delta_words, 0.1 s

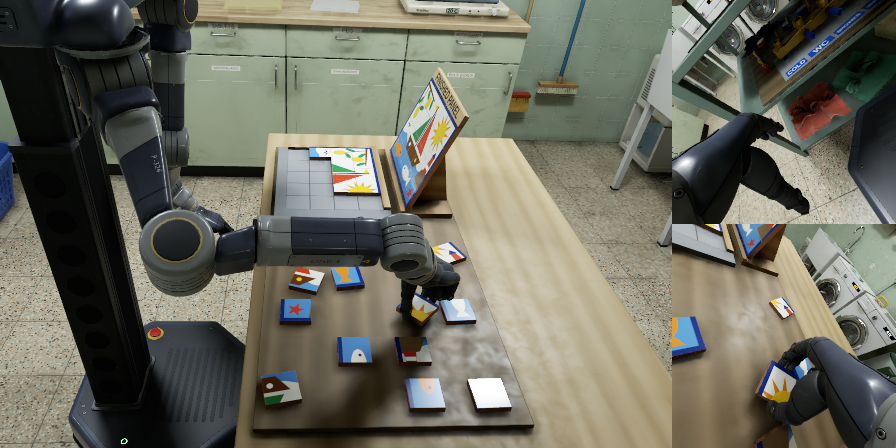R 180 675 699, 0 100 0, 67 0 74, 51, tips 15 14 124, 24 79 126, 6 79 125, -10 40 62, -21 39 56. L -318 1035 1278, 0 100 0, -100 0 -5, 96, tips 15 12 123, 21 -106 124, 4 -106 125, -13 -107 122, -28 -104 102. Base. Camera 1541, 3 59 81, 100 -5 0

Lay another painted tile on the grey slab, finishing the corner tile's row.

R right 22 up 31 away 6 cw 3 close 15t501511499i499493499m500494499r500500497l500501498 L right 0 tipaway 0 B500500500
